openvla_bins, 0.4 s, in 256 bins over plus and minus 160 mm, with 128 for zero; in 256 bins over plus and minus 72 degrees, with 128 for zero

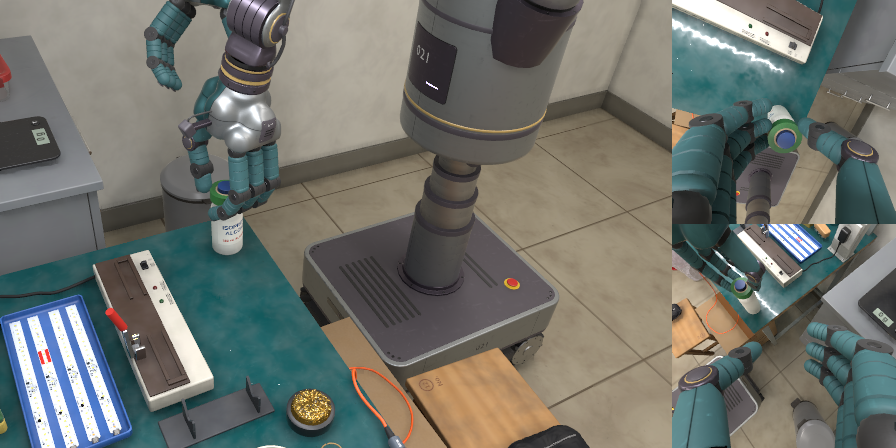R -285 -292 1357, -17 98 7, -98 -18 8, 76, tips 0 -54 232, 37 51 234, 0 51 234, -37 51 234. L -215 -59 1239, -28 74 61, -74 -57 36, 44, tips 0 39 232, 37 -32 233, 0 -33 234, -37 -37 235. Camera 907, 9 -77 -63

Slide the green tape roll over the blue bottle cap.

128 128 128 128 128 128 97 128 128 128 128 128 128 128 128 128 128 128 128 128 128 128 128 128 128 52 128 131 129 128 128 128 128 128 128 128 123 129
